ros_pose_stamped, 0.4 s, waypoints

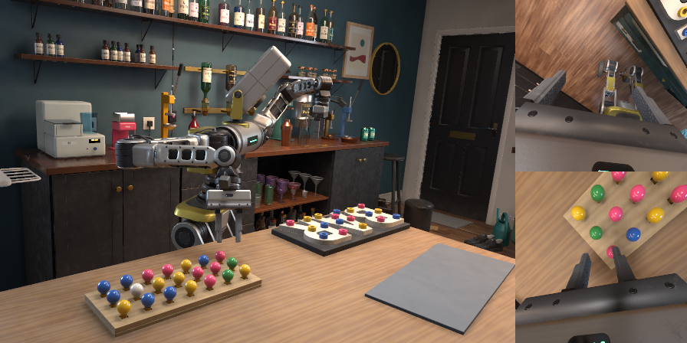R 246 -549 87, 19 -33 -93, -87 -49 -1, 37. L 314 254 284, 0 0 -100, 0 -100 0, 110. Base. Camera 619 -1512 473, -30 93 -20, 95 31 6
right_pose: {position: {x: 0.2461, y: -0.5493, z: 0.0869}, orientation: {x: 0.846, y: -0.497, z: 0.168, w: 0.095}}
right_gripper: {position: 0.0366}
left_pose: {position: {x: 0.3139, y: 0.2539, z: 0.2840}, orientation: {x: 1.000, y: 0.000, z: 0.000, w: 0.000}}
left_gripper: {position: 0.1100}
base: {forward: 0.0000, left: 0.0000, turn_left: 0.000}

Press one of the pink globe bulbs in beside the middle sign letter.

right_pose: {position: {x: 0.2300, y: -0.5614, z: 0.0838}, orientation: {x: 0.844, y: -0.501, z: 0.168, w: 0.097}}
left_pose: {position: {x: 0.3142, y: 0.2532, z: 0.2841}, orientation: {x: 1.000, y: 0.000, z: 0.001, w: 0.000}}
